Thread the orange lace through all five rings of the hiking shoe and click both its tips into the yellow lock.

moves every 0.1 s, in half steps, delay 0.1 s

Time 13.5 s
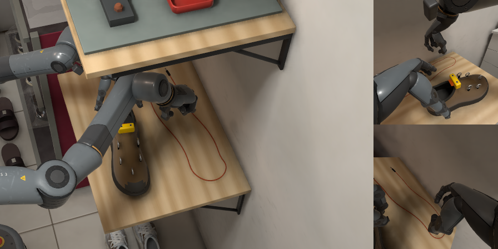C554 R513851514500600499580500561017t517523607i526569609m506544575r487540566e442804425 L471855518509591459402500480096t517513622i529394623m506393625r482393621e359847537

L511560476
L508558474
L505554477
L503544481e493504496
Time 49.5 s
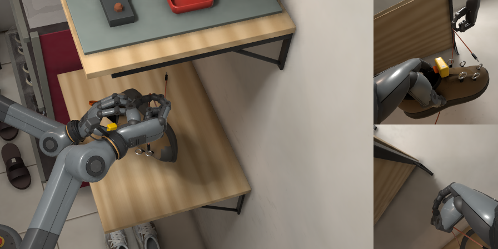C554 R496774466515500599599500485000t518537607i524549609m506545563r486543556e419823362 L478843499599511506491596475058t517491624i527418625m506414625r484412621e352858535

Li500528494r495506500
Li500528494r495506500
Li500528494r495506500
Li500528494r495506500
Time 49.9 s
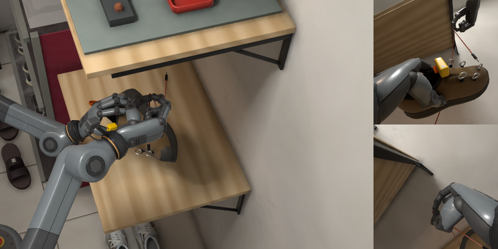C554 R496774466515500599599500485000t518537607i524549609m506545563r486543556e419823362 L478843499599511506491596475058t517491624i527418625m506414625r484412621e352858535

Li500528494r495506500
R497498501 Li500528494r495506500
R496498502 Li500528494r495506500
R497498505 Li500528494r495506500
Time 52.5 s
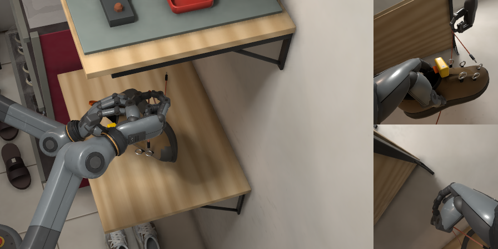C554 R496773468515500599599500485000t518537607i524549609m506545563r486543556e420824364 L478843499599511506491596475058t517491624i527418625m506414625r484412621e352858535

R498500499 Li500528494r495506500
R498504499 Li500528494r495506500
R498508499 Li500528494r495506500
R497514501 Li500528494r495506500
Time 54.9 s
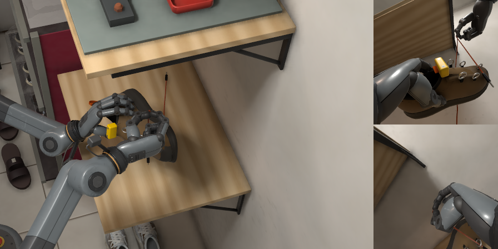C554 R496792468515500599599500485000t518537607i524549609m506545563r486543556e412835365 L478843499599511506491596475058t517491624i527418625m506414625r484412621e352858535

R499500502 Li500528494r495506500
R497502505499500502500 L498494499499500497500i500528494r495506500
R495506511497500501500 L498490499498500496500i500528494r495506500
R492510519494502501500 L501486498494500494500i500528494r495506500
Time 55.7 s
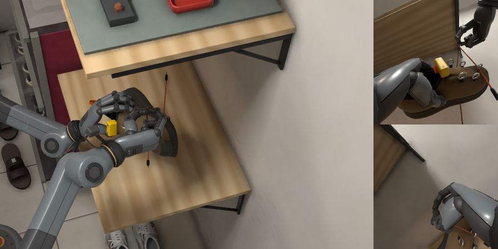C554 R495798474518509598598500482000t518537607i524549609m506545563r486543556e414837369 L478838498600505506497595468058t517491624i527418625m506414625r484412621e354858533

R494532501487506501500e496500495 L502476497489500491500i500528494r495507500
R496534492489504502500e492496487 L502480497493500493500i500528494r495506500
R498534484492504502500e487498484 L501486498494500494500i500528494r495506500
R500530481492502502500e484500485 L499490497496500495500i500528494r495506500
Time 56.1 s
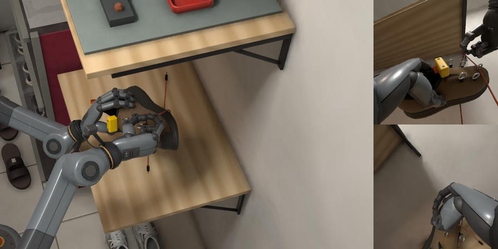C554 R494806473522517596598500478000t518537607i524549609m506545563r486543556e412837367 L479835498600501505502592462058t517491624i527418625m506414625r484412621e356858531

R501526484494502501500e487500487 L499490497498500496500i500528494r495507500
R499518487497502501500e489500491 L498492499498500496500i500528494r495507500
R497512493497502501500 Li500528494r495507500
Li500528494r495507500
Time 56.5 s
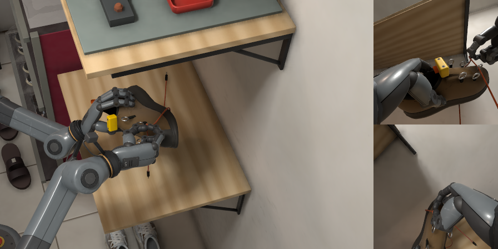C554 R494810470523520595597500477000t518537607i524549609m506545563r486543556e409837365 L479834497600499505503592460058t517491624i527418625m506414625r484412621e357858531

R500500500 Li500528494r495507500
R500498500 L500496500i500528494r495507500
Li500528494r495507500
Lt507449484i500528494r495506500
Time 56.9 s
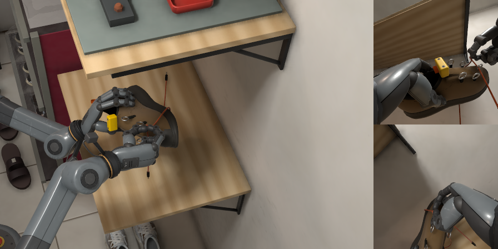C554 R495810470523521595597500477000t518537607i524549609m506545563r486543556e410837366 L479833498600499505503592460058t517491624i527418625m506414625r484412621e357858531

Li500528494r495507500
Li500528494r495507500
Li500528494r495506500
Li500528494r495506500
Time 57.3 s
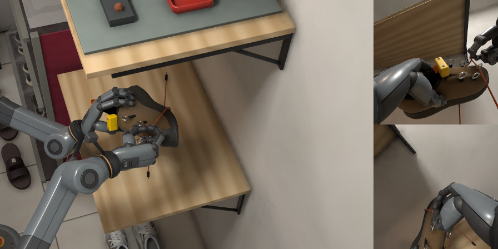C554 R495810470523521595597500477000t518537607i524549609m506545563r486543556e410837366 L479833498600499505503592460058t518491624i527418625m506414625r484412621e357858531

Li500528494r495506500
Li500528494r495506500
Li500528494r495506500
Li500528494r495506500
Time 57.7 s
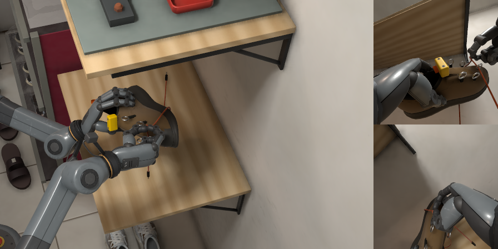C554 R495810470523521595597500477000t518537607i524549609m506545563r486543556e410837366 L479833497600499505503592460058t518491624i527418625m506414625r484412621e357858531

Lt506449484i500528494r495506500
Li500528494r495506500
Li500528494r495506500
Li500528494r495506500
Rt501506497i500495496m500500501r500500501 Li500528494r495506500
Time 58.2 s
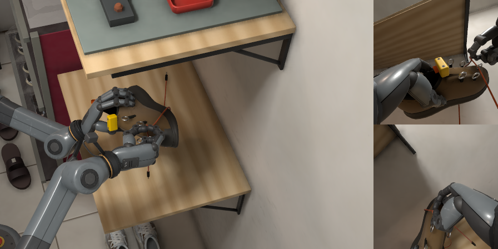C554 R495810470523521595597500477000t518537607i524549609m506545563r486543556e410837366 L479833498600499505503592461058t518491624i527418625m506414625r484412621e357858531

Rt500498499i500505499m500499505r500498504 Li500528494r495506500
R498498499t500490501i502516500m500500506r500499505 Li500528494r495506500
Rt500487501i502519501m500498508r500497507 Li500528494r495506500
Rt500488501i502516501m500499508r500498507 Li500528494r495506500
Rt500494500m500500505r500499505 Li500528494r495506500
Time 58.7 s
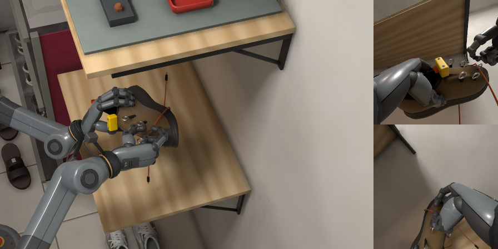C554 R495810470523521595597500477011t518527608i526565609m506544571r487540563e410837365 L479833497600499505503592461058t518491624i527418625m506414625r484412621e357858531

Ri500502500 Li500528494r495506500
Rr500501501 Li500528494r495506500
R498500499 Lt505449484i500528494r495506500
R498498496 Li500528494r495506500
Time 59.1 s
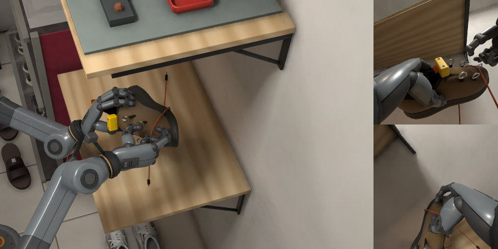C554 R495810470523521595597500477017t518524608i526569609m506544575r487540566e409837365 L479833498600499505503592461058t518491624i527418625m506414625r484412621e357858531

R497498493 Li500528494r495506500
R496496492 Li500528494r495507500
R494496484 Li500527494r495507500
R490494472 Li500527494r495507500
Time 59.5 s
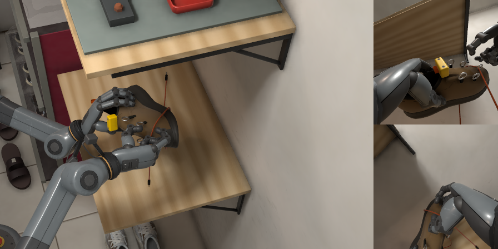C554 R494810469523521595597500477017t518524608i526569609m506544575r487540567e408837364 L479833498600499505503592461058t517491624i527418625m506414625r484412621e357858531

R488500461500502500500 Lt507449484i500527494r495507500
R484512456500506500500 Li500527494r495507500
R480534465500512500500 Li500527494r495507500
R479558481500520500500 Li500528494r495507500
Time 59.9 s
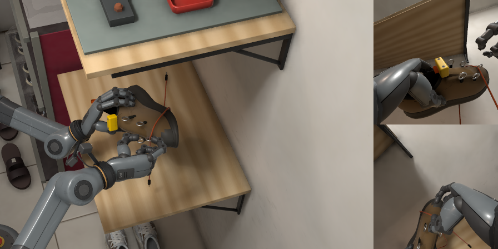C554 R492812460526521594596500473017t518524608i526569609m506544575r487540567e400838359 L479833497600499505503592461058t517491624i527418625m506414625r484412621e357858531

R484574499500520500500e440572547 Li500528494r495507500
R493576517501516498500e452564555 Li500528494r495507500
R501570527501510498500 Li500528494r495506500
R508558532 L498498499i500528494r495506500
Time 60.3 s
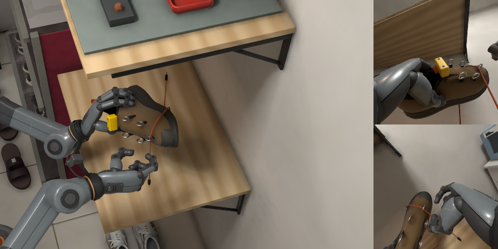C554 R490828461538521590592500461017t518524608i526569609m506544575r487540567e389852370 L479833498600499505503592461058t517491624i527418625m506414625r484412621e357858531

R508542527 Li500528494r495506500
R507526519 Li500528494r495507500
R502516511 Li500528494r495507500
Li500528494r495507500
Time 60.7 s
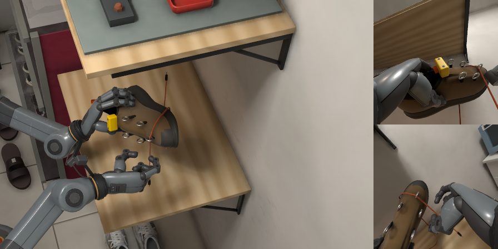C554 R492836466539521590592500460017t518524608i526569609m506544575r487540567e388856376 L479834497600499505503592460058t517491624i527418625m506414625r484412621e357858531

Li500528494r495506500
Li500527494r495506500
Li500528494r495506500
Li500528494r495507500
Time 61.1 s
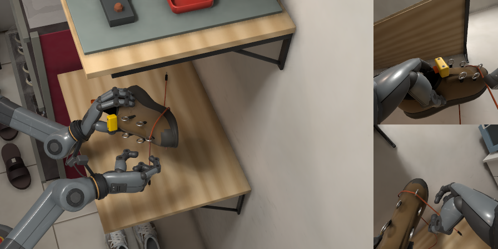C554 R492837466539521590592500460017t518524608i526569609m506544575r487540567e388856376 L479834497600499505503592461058t517491624i527418625m506414625r484412621e357858531

Li500528494r495507500
R501500498 Li500528494r495507500
Li500528494r495506500
Li500528494r495506500
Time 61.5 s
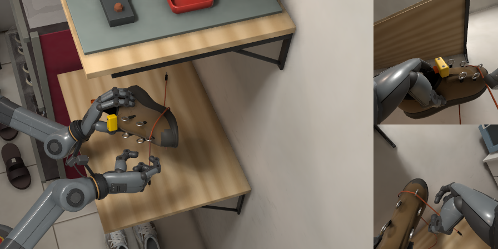C554 R492837466539521590592500460017t518524608i526569609m506544575r487540567e388856376 L479833497600499505503592461058t517491624i527418625m506414625r484412621e357858531

Li500528494r495506500
Li500528494r495507500
Rt500503500i500497500 Li500528494r495507500
R502498504t500501500i500499500 Li500528494r495507500
R507498507t500504499i500497499m500500499r500500499 Li500527494r495506500
R511500512t500504500i500497500m500500501r500499500 Li500527494r495506500
R512498518t500501499i500498499m500499500r500500499 Li500528494r495506500
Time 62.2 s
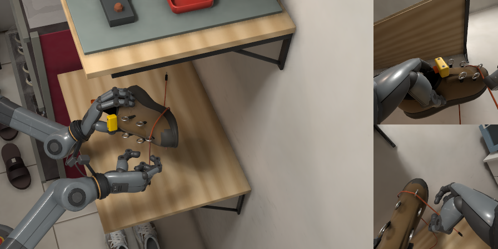C554 R493837467539521590592500460013t518526607i526567608m506544574r487540566e390856378 L479833497600499505503592461058t517491624i527418625m506414625r484412621e357858531

R509498515t500499500i500499500r500500501 Li500528494r495507500
R505498511t500499500i500499500 Li500528494r495507500
R501498506t500503499i500497499m500500498r500500499 Li500528494r495507500
Rt500500501i500500501m500500501r500500501 Li500527494r495506500
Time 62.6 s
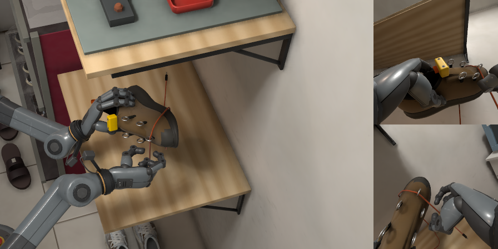C554 R495837470539521590592500460011t518527607i526565608m506543574r487540567e392857380 L479834497600499505503592460058t517491624i527418625m506414625r484412621e357858531

Rt500503499i500498499m500501500r500500499 Li500527494r495506500
Rt500500501i500501501m500500501r500500501 Li500528494r495506500
Rt500502500i500498500 Li500528494r495507500
Rt500504501i500496501 Li500528494r495507500
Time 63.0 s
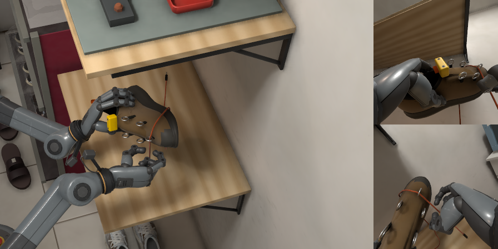C554 R495837470539521590592500460008t518529607i525563608m506544574r487540566e392857380 L479834497600499505503592461058t517491624i527418625m506414625r484412621e357858531

Li500528494r495507500
Ri500495500 Li500527494r495506500
Rt500503500i500495500 Li500527494r495506500
Ri500495500 Li500528494r495506500
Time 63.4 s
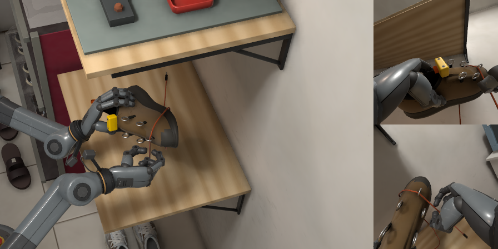C554 R495837470539521590592500460002t518532608i525558609m506544575r487540567e392857380 L479834497600499505503592461058t517491624i527418625m506414625r484412621e357858531

Rt500503499i500495500 Li500528494r495507500
Rt500504500i500495500 Li500528494r495507500
Rt500504500i500495500 Li500528494r495507500
Rt500504500i500495499 Li500527494r495506500
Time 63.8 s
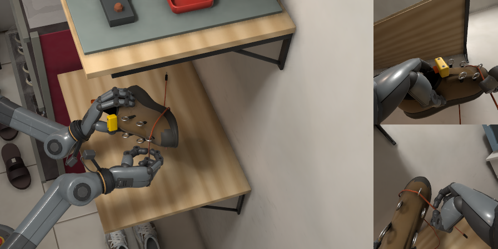C554 R495837470539521590592500460000t518536608i524553609m506544575r487540567e392857380 L479834497600499505503592461058t517491624i527418625m506414625r484412621e357858531

Rt500505499i500495498 Li500527494r495506500
Rt500505499 Li500527494r495507500
Rt500502498i500498498 Li500528494r495507500
Rt500505497i500495497m500500498r500500498 Li500528494r495507500
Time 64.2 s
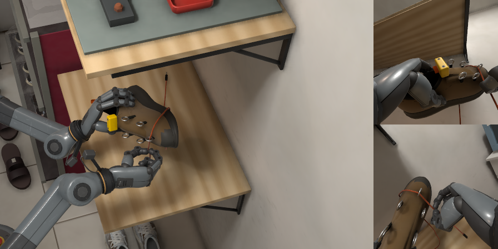C554 R495837470539521590592500460000t518538608i524551610m506544575r487540567e392857380 L479834497600499505503592461058t517491624i527418625m506414625r484412621e357858531

Rt500508496i499492495m500500497r500500497 Li500527494r495506500
Rt501509496 Li500527494r495506500
Rt501508496m500500497r500500497 Li500527494r495507500
Ri500493496m500500497r500500497 Li500528494r495507500
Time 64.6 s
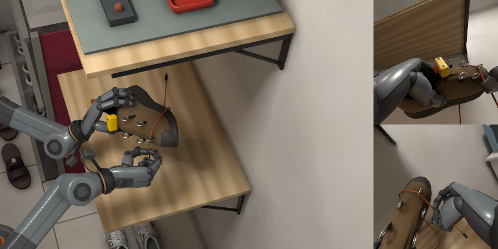C554 R495837470539521590592500460000t518539607i524549608m506544572r487540564e392857380 L479834497600499505503592461058t517491624i527418625m506414625r484412621e357858531

Rm500500497 Li500528494r495507500
Rm500500497r500500497 Li500527494r495506500
Rt501507497m500500497r500500497 Li500527494r495506500
Rm500500497 Li500527494r495507500
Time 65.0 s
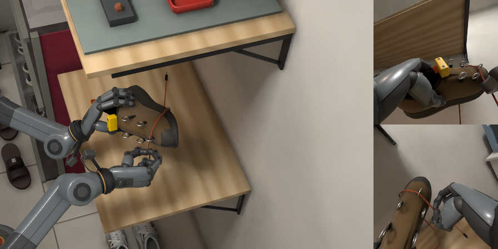C554 R495837470539521590592500460000t518539607i524549608m506544568r487540561e392857380 L479834497600499505503592461058t517491624i527418625m506414625r484412621e357858531

Rm500500497r500501497 Li500528494r495507500
Rm500500497 Li500528494r495507500
Rm500501498 Li500527494r495506500
Rr500501499 Li500527494r495506500
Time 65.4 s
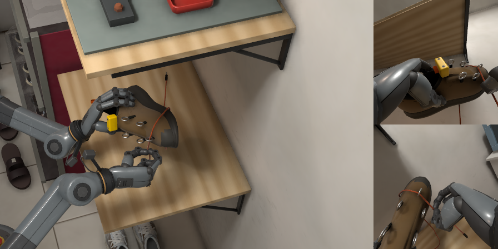C554 R495837470539521590592500460000t517539607i524549608m506544564r487541557e392857380 L479834497600499505503592461058t517491624i527418625m506414625r484412621e357858531

Rm500501499 Li500527494r495507500
Rr500501499 Li500528494r495507500
R498500499 Li500528494r495507500
R496502495 Li500527494r495506500
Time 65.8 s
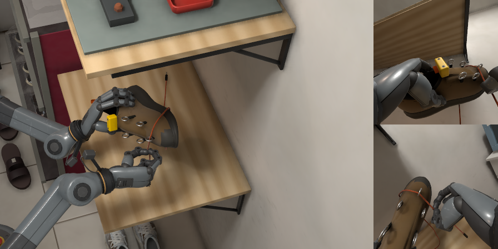C554 R495837470539521590592500460000t517539607i524549608m506545563r486542557e392857380 L479834497600499505503592461058t517491624i527418625m506414625r484412621e357858531

R495504489 Li500527494r495506500
R493506481 Li500527494r495507500
R492510473e485492476 L499494502i500528494r495507500
R490514467500498500500 L499488502i500527494r495507500
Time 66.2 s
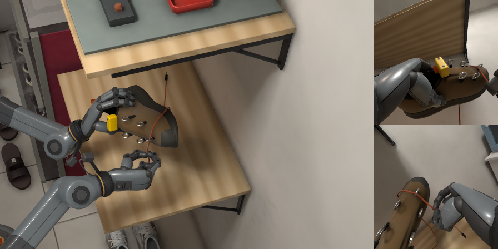C554 R494838467539521590592500460000t517539607i524549608m506545563r486542556e389856377 L479834497600499505503592461058t517491624i527418625m506414625r484412621e357858531

R488516463500496500500 L501480503i500527494r495506500
R489520462500496500500 L502470504501500498500i500527494r495506500
R494522462500494500500 L502460508i500527494r495506500
R494524465499492502500i499493495 L502450508501498498500i500527494r495507500
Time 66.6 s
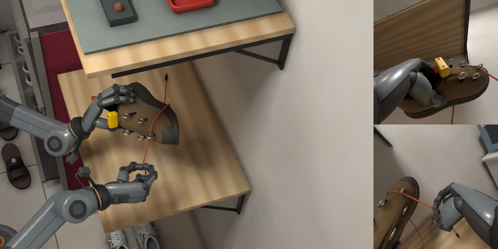C554 R492842459536521591593500463000t517539607i524549608m506545563r486542556e384853370 L480829498600499505503592461058t517491624i527418625m506414625r484412621e358857532

R497526465497492501500t501508496 L505444511504498498500i500527494r495507500
R497526465497490501500 L505438511504498498500i500527494r495507500
R498526467499490502500 L504438512504498498500i500527494r495506500e507498497
R498524470499490502500 L504440512i500527494r495506500e508498496
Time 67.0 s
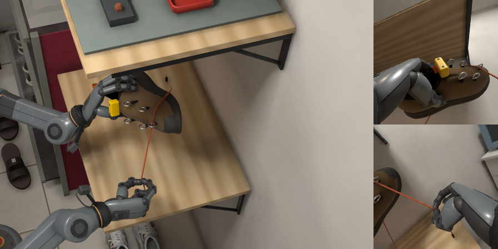C554 R491848452530523593595500470000t517540607i524549608m506545563r486542556e383848362 L481817501600499506503593464058t517491624i527419625m506414625r484412621e359856533

R499520473498492499500 L503448509501498498500i500527494r494507500
R498518477498494499500 L502454508i500527494r494507500
R497512483500494500500 L500466507501500498500i500527494r494507500
R498508489 L499476504i500527494r494507500
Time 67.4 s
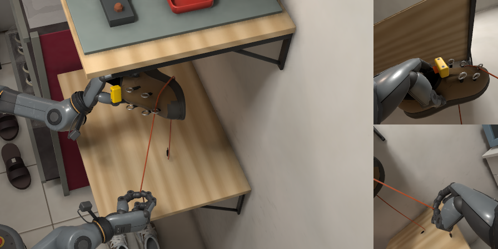C554 R491852447524524594597500475000t517540607i524549608m506545563r486542556e382844357 L482807503600499507503594466058t517491624i527419625m506414625r484412621e361856532

R498506492499498502500 L501486503i500527494r494507500
L499492502499498497500i500527494r494507500
Lt508449484i500527494r494507500
Li500527494r494507500
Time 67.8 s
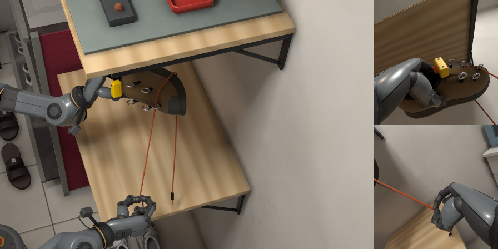C554 R491853445522524594597501477000t517540607i524549608m506545563r486542556e383843356 L482805503600499507504594467058t517491624i527419625m506414625r484412621e361855532

Li500527494r494506500
Li500527494r494506500
Li500527494r494506500
Li500527494r494506500
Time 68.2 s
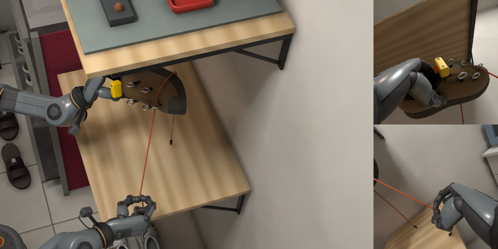C554 R491853445522524594597501477000t517540607i524549608m506545563r486542556e383843356 L482805503600499507504594467058t518491624i527419625m506414625r484412621e361855532

Li500527494r494506500
Li500527494r494506500
Li500527494r494506500
Li500527494r494506500
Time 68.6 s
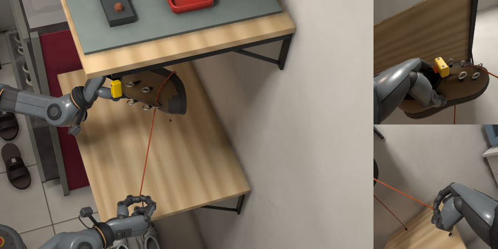C554 R491853445522524594597501477000t517540607i524549608m506545563r486542556e383843356 L482805503600499507504594467058t518491624i527419625m506414625r484412621e361855532

Li500527494r494506500
Li500527494r494506500
Li500527494r494506500
Li500527494r494506500
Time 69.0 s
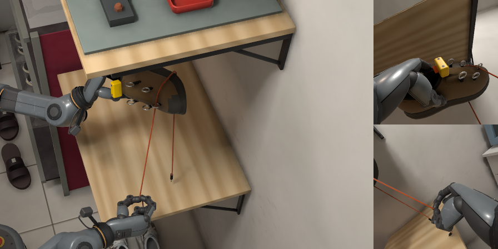C554 R491853445522524594597501477000t517540607i524549608m506545563r486542556e383843356 L482805503600499507504594467058t518491624i527419625m506414625r484412621e361855532

Li500527494r494506500
Lt506449484i500527494r494506500
Li500527494r494506500
Li500527494r494506500
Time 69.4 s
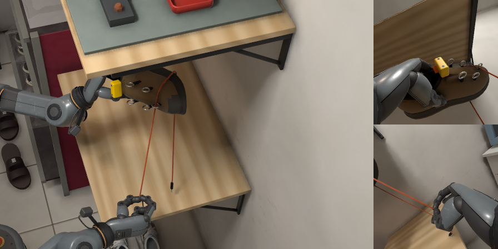C554 R491853445522524594597501477000t517540607i524549608m506545563r486542556e383843356 L482805503600499507504594467058t518491624i527419625m506414625r484412621e361855532

Li500527494r494506500
Li500527494r494506500
Li500527494r494506500
Li500527494r494506500
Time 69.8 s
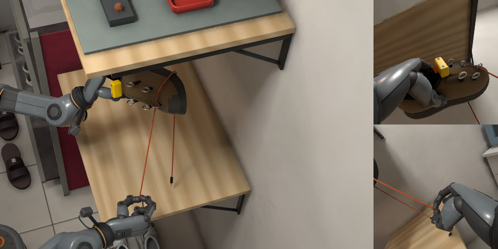C554 R491853445522524594597501477000t517540607i524549608m506545563r486542556e383843356 L482805503600499507504594467058t518491624i527419625m506414625r484412621e361855532

Li500527494r494506500
Li500527494r494506500
Li500527494r494506500
Li500527494r494506500
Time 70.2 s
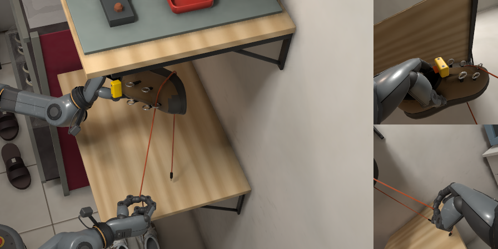C554 R491853445522524594597501477000t517540607i524549608m506545563r486542556e383843356 L482805503600499507504594467058t518491624i527419625m506414625r484412621e361855532

Li500527494r494506500
Li500527494r494506500
Li500527494r494506500
Lt505449484i500527494r494506500
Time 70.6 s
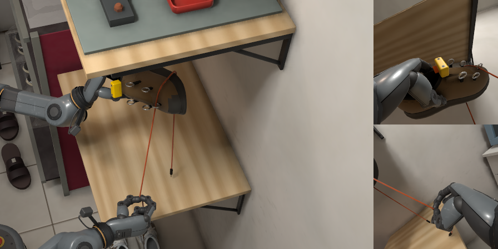C554 R491853445522524594597501477000t517540607i524549608m506545563r486542556e383843356 L482805503600499507504594467058t518491624i527419625m506414625r484412621e361855532

Li500527494r494506500
Li500527494r494506500
Li500527494r494506500
Li500527494r494506500
